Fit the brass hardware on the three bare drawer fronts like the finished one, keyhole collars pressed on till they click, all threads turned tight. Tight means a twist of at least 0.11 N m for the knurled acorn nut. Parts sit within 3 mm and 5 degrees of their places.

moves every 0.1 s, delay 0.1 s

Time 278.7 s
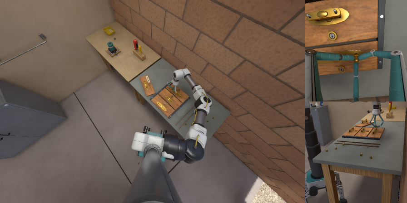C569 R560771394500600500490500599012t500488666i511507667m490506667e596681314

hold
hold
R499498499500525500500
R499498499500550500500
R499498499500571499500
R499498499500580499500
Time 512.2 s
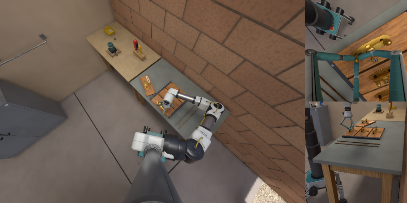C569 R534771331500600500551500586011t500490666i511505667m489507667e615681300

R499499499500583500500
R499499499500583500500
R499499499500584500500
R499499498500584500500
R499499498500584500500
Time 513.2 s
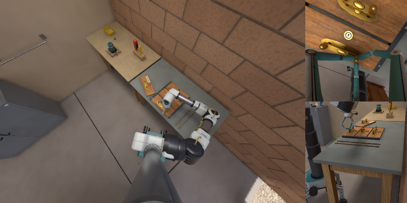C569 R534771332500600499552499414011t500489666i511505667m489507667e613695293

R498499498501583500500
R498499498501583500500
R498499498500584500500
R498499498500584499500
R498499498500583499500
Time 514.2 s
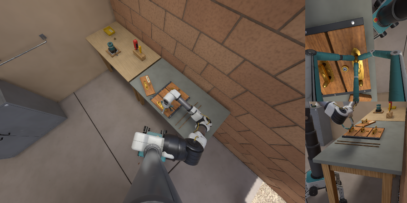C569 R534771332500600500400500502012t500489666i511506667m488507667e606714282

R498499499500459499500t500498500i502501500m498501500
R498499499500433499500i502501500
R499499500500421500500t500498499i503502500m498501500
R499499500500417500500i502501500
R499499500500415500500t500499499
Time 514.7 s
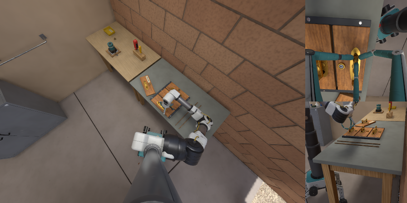C569 R534771332500600500413500451019t500485666i514507667m486508667e609708286

R499499499500415500500t500499500
R500499499500414500500t500499501i500501500
R499499499499414500500
R499499499499414500500t500499501
R499499499500415500500
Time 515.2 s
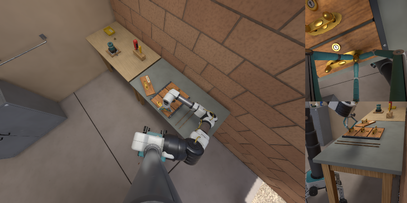C569 R534771332500600500494500400021t500483667i515508667m485509667e612700290

R499499499500415500500
R499499499500415500500
R499499499500414500500
R499499500500414500500
R499499499500414500500
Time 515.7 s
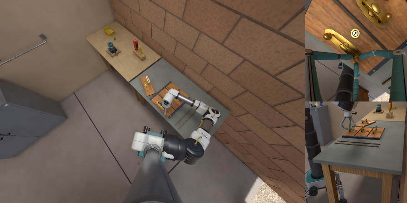C569 R534771332500600500592500461021t500483667i515508667m485509667e614690296

R499499499499414500500
R500499499499414500500
R499499499499414500500
R499499500500415500500
R499499499500415500500
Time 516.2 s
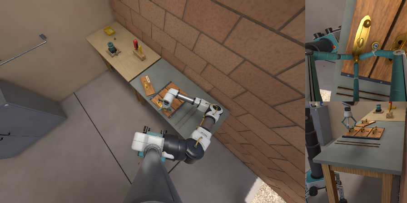C569 R534771331500600500575500566021t500483667i515508667m485509667e615682300

R499499499500415500500
R499499499500414500500
R499499499500414500500
R499499499499414500500
R499499500499418500500t500502500i498499500m502498500
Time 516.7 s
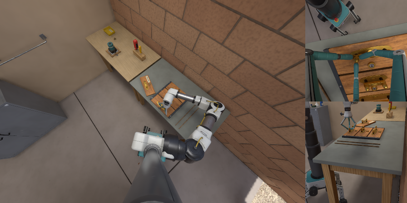C569 R534771331500600500474500596021t500483667i515508667m485509667e614676303

R499498500500439500500t500504500i496498500m504497500
R499499500500463500500t500504500
R499499499t500504501i496498501m501500500
Rt500504500i501500500
Rt500502499i497498498m504498498
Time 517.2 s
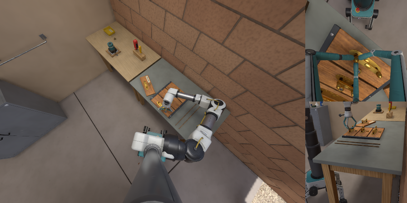C569 R534771331500600500421500561014t500488668i511507668m487507668e614672304

Rt500505496i493495495m510495495
Rt500508494i488493493m513493493
hold
Ri489495494
hold
hold
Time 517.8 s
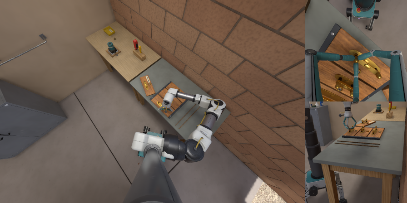C569 R534771331500600500420500561011t500489666i511506667m489506667e614673304

R499499499500525500500
R498499499500550500500e502508495
R499499499500571500500
R499499499500580499500
R499499499500583499500t500508495i488494493m513493492
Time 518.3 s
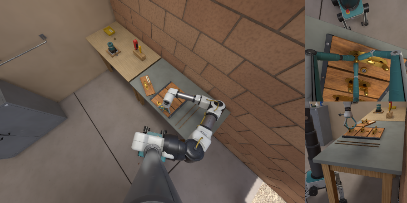C569 R534772331500600500467500594011t500489666i511506667m489506667e614676303

R499499499500585499500i487494493m514492492
R499499499500585500500
R499499499501585500500
R499499499501585500500
R499499499500586500500
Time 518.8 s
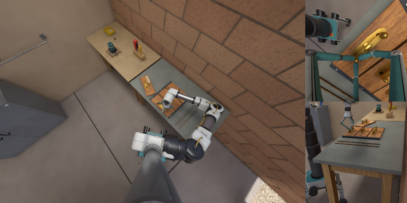C569 R534772331500600500561500579011t500489666i511507667m489506667e615681300

R499499499500586500500
R499499498500586500500
R499499498500585500500
R499499498501585499500
R499499498500585499500
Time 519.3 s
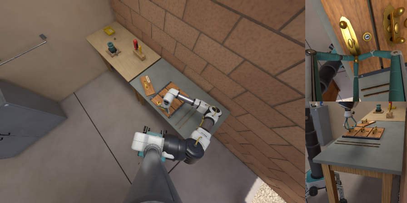C569 R534772331500600500595500469011t500489666i511506667m489506667e614690295

R499499498501585499500
R499499498501585500500
R498499498501585500500i486495492m514493491e498519487
R498499498501585500500
R498499498500585500500
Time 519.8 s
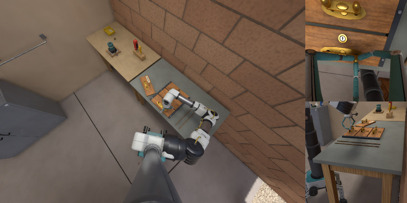C569 R534772332500600500515500401011t500489666i511506667m489506667e613698291

R498499498500585500500
R498499498500585500500
R498499499500585499500
R498499499500585499500
R498499499501586499500
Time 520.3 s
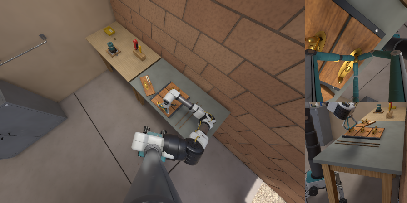C569 R534772331500600499425500434011t500489666i510506667m489505667e610705287

R498499499501582499500t500506497i490496494m511495494
R498499499501563499500t500502499i496499498m504498498
R498499499500536500500t500499500i501500500m500500501
R498499499500495500500t500499500m499500500
R499499499500460500500t500498500i502501500m499501500
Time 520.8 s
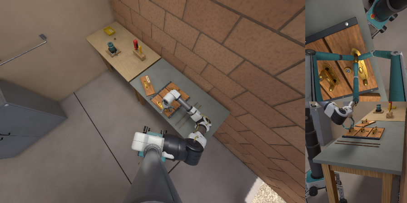C569 R534772332500600500401500511014t500487666i511506667m487506668e606714282

R499499499500434500500i502502500m498501500
R499499499500421500500t500498499i502502500
R499499500500417500500
R499499500500415500500i501500500
R499499500500415500500t500499501i501500500m499501499
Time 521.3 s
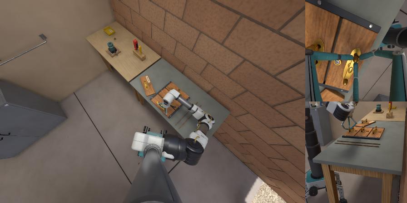C569 R534772332500600500425500434019t500484666i514508667m486507668e609707286

R499499499500414500500
R499499499500414500500t500499501
R499499499500414500500m500501500
R499499499500415500500
R499499499500415500500
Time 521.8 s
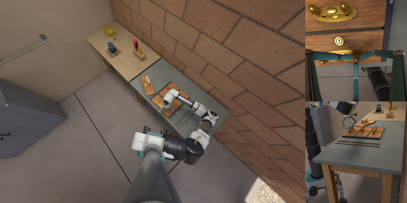C569 R534772332500600500538500407021t500483667i514508667m485508667e613696293

R500499499500415500500
R499499499500414500500t500500501
R499499500500414500500
R499499500499414500500
R499499500499414500500
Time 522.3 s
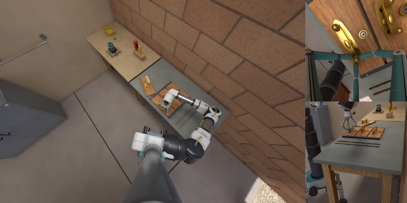C569 R534772332500600500600500493021t500483668i514508667m485509667e614688297

R499499499499414500500i501500501
R499499499500414500500
R499499499500415500500
R499498499500415500500
R499499499500415500500
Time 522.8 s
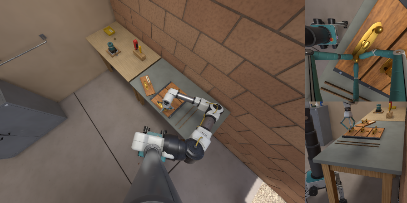C569 R534772332500600500550500587021t500483668i515508668m485509667e615681301

R499499499499414500500
R499499499499414500500
R499499500500414500500
R499499500500418500500t500503500i497499500m502499501
R499499499500439500500t500505500i495498500m504498501
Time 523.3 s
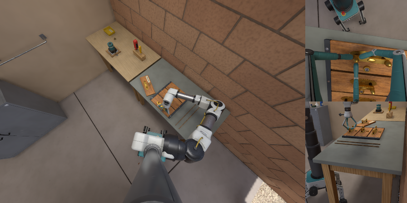C569 R534772331500600500444500583020t500484668i515508668m485508668e614674304

R499499499t500505500i495498500m504498500
R499499499500484500500t500505500i495497500m505497500
Rt500502498i498498498m503498498
Rt500506496i493496495m508496495
Rt500510493i489493492m513493491
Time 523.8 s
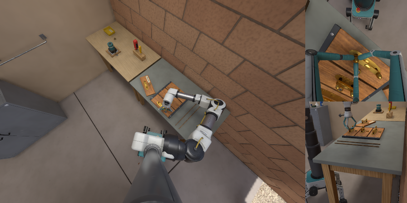C569 R534772331500600500421500561012t500488667i510506667m488506668e614672304

Rt500511493i487492492m514493491
hold
hold
R499498500500525500500
R499498500500549500500
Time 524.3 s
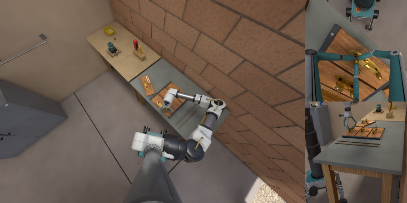C569 R534772331500600500423500564011t500489666i510506667m489507668e614673304

R499498500500571500500
R499498500500580499500
R499498499500583499500e503514492
R499498499500584500500
R499498499500585500500
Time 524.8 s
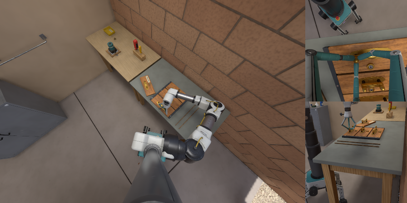C569 R534772331500600500510500599011t500489666i511505667m489507668e614678302

R500498499500585500500
R500499499500585500500t500509495i486494492m514492491
R500499499500585500500
R500499498500585500500
R500498498500585500500
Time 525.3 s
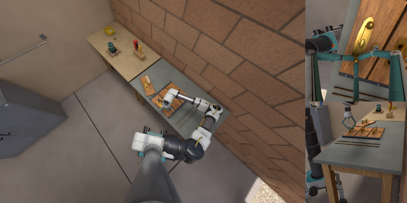C569 R534772332500600500594500535011t500489666i511505667m489507668e615685298

R499499498500585500500
R499498497500585500500
R499498497500585500500
R499499497500585500500
R498499497500585500500
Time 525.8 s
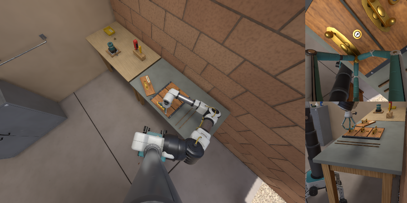C569 R534772331500600500573500432011t500489666i511505667m489506668e614693293

R498499497500585500500
R498498497501585499500
R498498498501585499500
R497498498501585499500i486496492m514492491
R497499498501585500500e493522486
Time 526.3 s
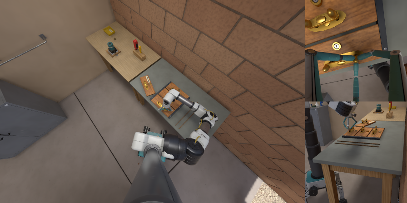C569 R534772331500600500471500404011t500489666i510505667m489506668e612702289

R497499498500585500500
R497499499500585500500
R497499499500585500500
R497499499501582499500t500507496i489497494m511494493
R498499499501563499500t500502499i496499498m504498498
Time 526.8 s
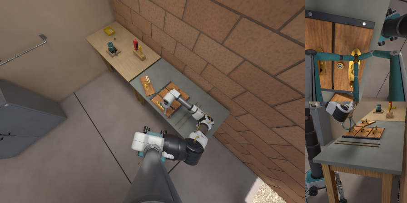C569 R534772332500600500401500483011t500489666i510505667m488507667e607711283

R498498500500536499500t500499500i500500501m500500501
R498498500500495500500t500499500i501501500m499500500
R498499500500459500500t500498500i502501500m498500500
R498499500500434500500t500498499i502502499m498501499
R499499499500421500500t500497500i503502500m497502500
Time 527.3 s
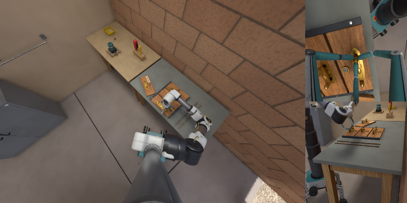C569 R534772332500600500400500490016t500486667i512506667m487507668e607713283

R499499499500417500500t500498499i502501500m498501500
R499499499500415500500t500499500i502501500
R500499499500415500500
R499499499500415500500t500499501
R499499499500415500500
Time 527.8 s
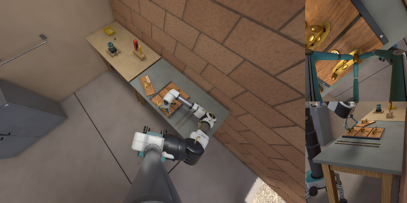C569 R534772332500600500472500404021t500483667i515508667m485508668e612701290

R499499499500414500500
R499499499500414500500
R499499499500414500500
R499499500500414500500
R499499499500414500500
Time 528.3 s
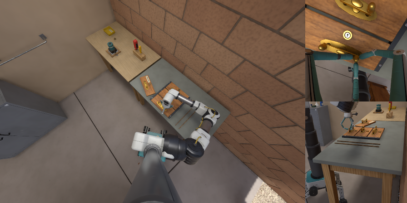C569 R534772331500600500574500433022t500483667i515508667m485508668e614693294

R499499499500414500500
R499499499500415500500
R499499499500415500500
R499499500500415500500
R499499499499414500500
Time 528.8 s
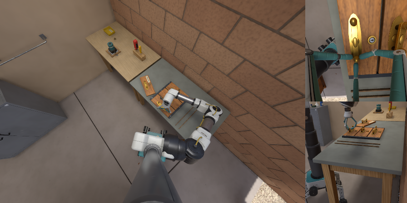C569 R534772331500600500593500538022t500483667i515508667m485508668e615685298

R499499500500414500500
R499498499500414500500
R499499499500414500500
R499499499500414500500
R499499499500414499500
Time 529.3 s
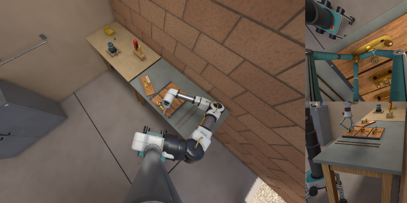C569 R534772331500600500506500600022t500483667i515508667m485508668e614678302

R499499500500415500500
R499499499500419499500t500502500i498499500m503499499
R499499500500439500500t500505500i496498500m505498499
R499499499i496498500m505498500
Rt500505500i496498500m500500501
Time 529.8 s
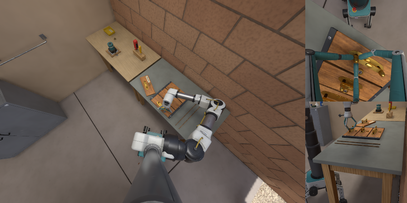C569 R534772331500600500426500567015t500486667i512507667m488507667e614673304

Rt500499500i496498500m499501500
Rt500502499i498499499m503499498
Rt500506496i494497496m509495495
Rt500509495i492495494m512494494
hold
Rt500507496
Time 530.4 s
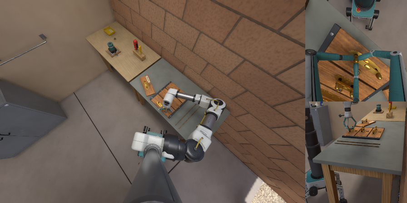C569 R534772331500600500421500561012t500488667i510506667m488506667e614672304

Rm510494495
hold
hold
R499498499500522499500t500509495i489494493m513493493
R499498499500544499500t500510494m514492492
R499499499500564500500i488494492e503510494
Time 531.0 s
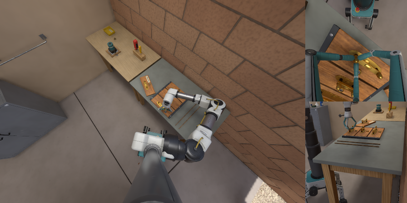C569 R534772331500600500431500573011t500489666i510505667m489507667e614673304

R499498500500573500500
R499498499500576500500i486494491m514490491
R499498499500577500500t500511493i484493490m515489490
R499498499500577500500t500513492i482492488m517488488
R500498499500578500500m518487488
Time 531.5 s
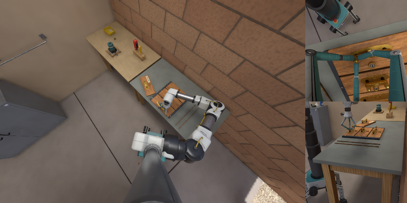C569 R534772331500600500521500598011t500489666i511505667m489507667e614678302

R500498499500578500500i481492488
R500498498500578500500
R500498498500578500500
R500498498500578500500
R499498498500578500500
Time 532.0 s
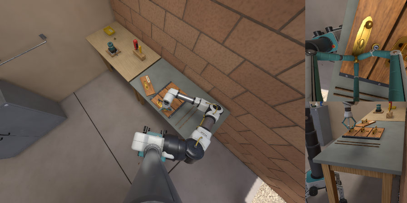C569 R534772331500600500594500534011t500489666i511505667m489507667e615685298

R499498498500577500500
R499498498501577500500
R499498497501576500500
R499498497501567500500
R498498497500557500500i480493487m517487487
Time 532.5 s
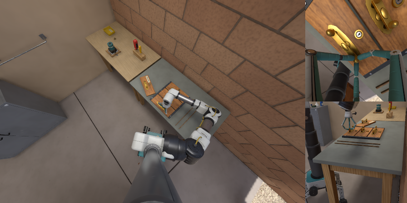C569 R534772331500600500580500440011t500489666i511505667m489507667e614692294

R498498498500548500500
R498498498500543500500
R498498498501541500500
R498498498501541500500
R498498498501541500500t500513493i480494487
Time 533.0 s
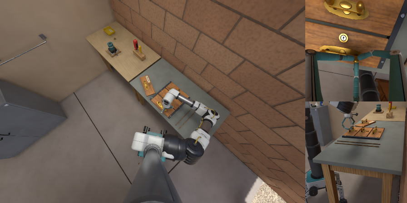C569 R534772331500600500537500407011t500489666i511505667m489507667e613696292

R497498498500541500500
R497498498500541500500
R497498498500541500500
R497498498501541499500
R497498498501541499500i479495487m517486487
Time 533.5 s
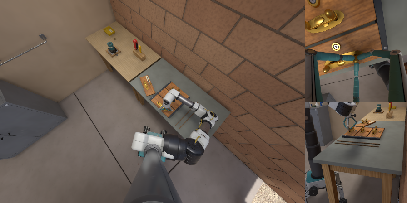C569 R534772331500600499479499402011t500489666i511504667m489507667e612701289

R497498499501541499500
R497498499501541500500
R497498499500541500500
R497498499500539500500i479497487
R498498499500533500500
